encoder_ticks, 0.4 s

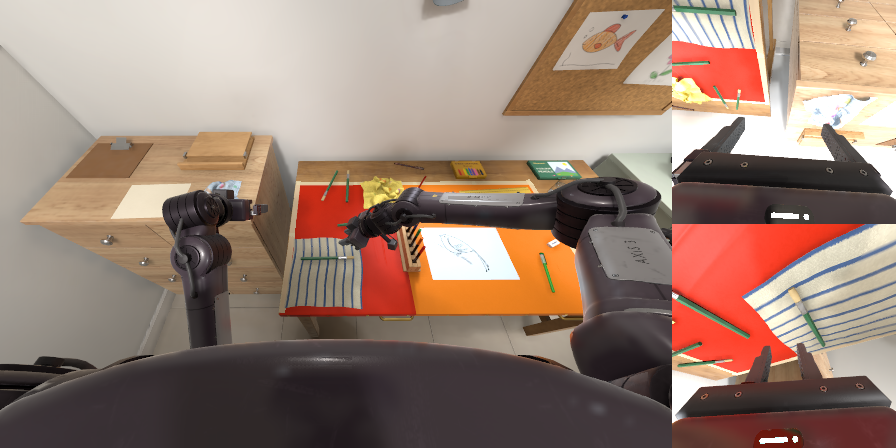R joints 77 36 -113 93 -28 -6 76, 506 -32 842, 23 48 -85, -91 42 -1, 36. L joints -7 -6 5 132 7 -84 -15, 494 250 1016, 64 0 -77, 0 100 0, 110. Torso joints 790. Base. Head 0 56. Camera 126 -1 1489, 56 0 -83, 0 -100 0
2923,2453,766,3108,1730,1977,2908,36,1967,1978,2101,3551,2130,1087,1876,110,790,0,0,2048,2048,2685

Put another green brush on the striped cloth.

2924,2504,788,3156,1738,1882,3029,36,1967,1979,2101,3550,2130,1087,1876,110,790,0,0,2048,2046,2685
